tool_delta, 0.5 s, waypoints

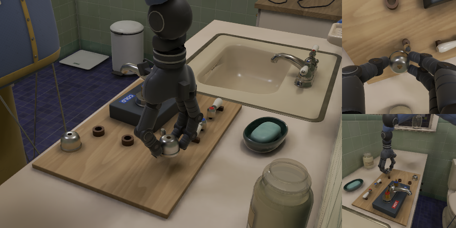R 8 473 670, 1 100 1, 76 -1 65, 36, tips 0 -31 176, 15 28 178, -15 28 178. Camera 543, 1 52 86, 100 -3 0

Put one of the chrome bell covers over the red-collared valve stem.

R500501489500500500485t500510497i500491498m500491498
